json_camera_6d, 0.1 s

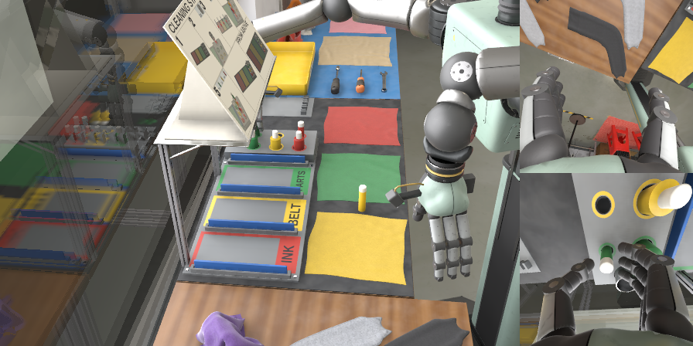R -14 -169 1978, 7 81 58, -16 58 -80, 36, tips 0 -28 145, 23 26 147, 0 26 146, -23 26 146. L 306 118 1042, 7 81 58, -17 -57 81, 126, tips 0 76 145, 23 -74 147, 0 -74 147, -23 -74 147. Base. Camera 1097, -7 -81 -58
{"right": {"position": [-0.014, -0.169, 1.978], "rotation": [0.984, 0.038, -0.173, -0.162, 0.582, -0.797], "gripper": 0.036, "thumb": [0.000, -0.028, 0.145], "index": [0.023, 0.026, 0.147], "middle": [0.000, 0.026, 0.146], "ring": [-0.023, 0.026, 0.146]}, "left": {"position": [0.306, 0.118, 1.042], "rotation": [-0.984, 0.151, -0.096, -0.166, -0.565, 0.808], "gripper": 0.126, "thumb": [0.000, 0.076, 0.145], "index": [0.023, -0.074, 0.147], "middle": [0.000, -0.074, 0.147], "ring": [-0.023, -0.074, 0.147]}, "base": [0.000, 0.000, 0.000]}

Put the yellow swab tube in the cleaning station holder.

{"right": {"position": [-0.014, -0.175, 1.975], "rotation": [0.984, 0.038, -0.173, -0.162, 0.582, -0.797], "gripper": 0.037, "thumb": [0.000, -0.028, 0.145], "index": [0.023, 0.026, 0.146], "middle": [0.000, 0.026, 0.147], "ring": [-0.023, 0.026, 0.146]}, "left": {"position": [0.306, 0.118, 1.042], "rotation": [-0.984, 0.151, -0.096, -0.166, -0.565, 0.808], "gripper": 0.126, "thumb": [0.000, 0.076, 0.145], "index": [0.023, -0.074, 0.147], "middle": [0.000, -0.074, 0.147], "ring": [-0.023, -0.074, 0.147]}, "base": [0.000, 0.000, 0.000]}
